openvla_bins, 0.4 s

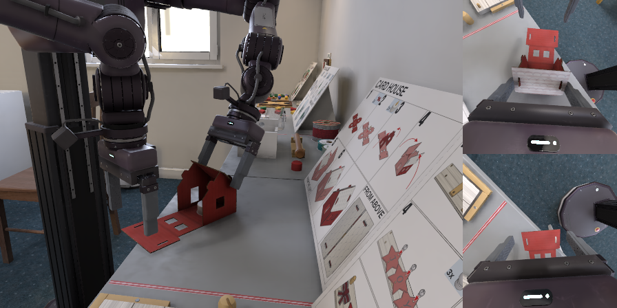R -166 100 551, -1 96 29, -69 -21 69, 110. L -29 43 674, -39 91 -11, -69 -21 69, 101. Base. Camera 310, 1 -96 -29

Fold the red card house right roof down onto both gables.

127 155 135 128 127 128 254 128 128 128 128 128 128 228 128 128 128
